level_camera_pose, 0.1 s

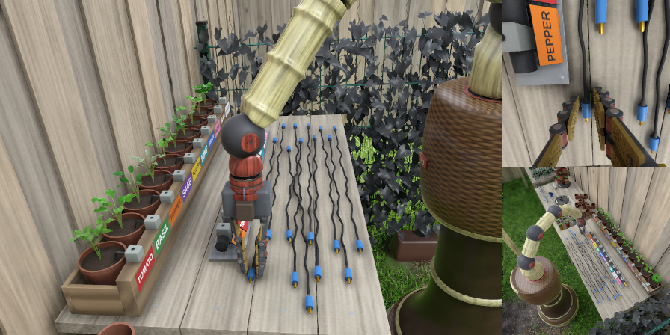R -40 555 654, -1 100 -7, 99 1 -12, 22. Base. Camera 579, -3 45 89, 100 7 0
R490639414499600493599501488022 B500500500

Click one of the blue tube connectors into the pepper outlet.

R490640414
